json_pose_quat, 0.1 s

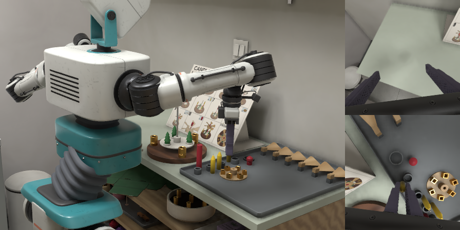R 485 -152 47, 0 0 -100, -71 -70 0, 15. L 371 474 159, 47 17 -87, 34 -94 0, 128. Base. Camera -683 -1168 618, 64 72 -28, 75 -66 2
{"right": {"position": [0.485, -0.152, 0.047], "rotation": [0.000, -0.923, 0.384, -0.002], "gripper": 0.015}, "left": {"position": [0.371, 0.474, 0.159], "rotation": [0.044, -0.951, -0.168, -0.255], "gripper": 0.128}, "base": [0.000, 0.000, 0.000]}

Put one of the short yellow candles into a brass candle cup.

{"right": {"rotation": [0.001, -0.923, 0.384, -0.003], "gripper": 0.010}}
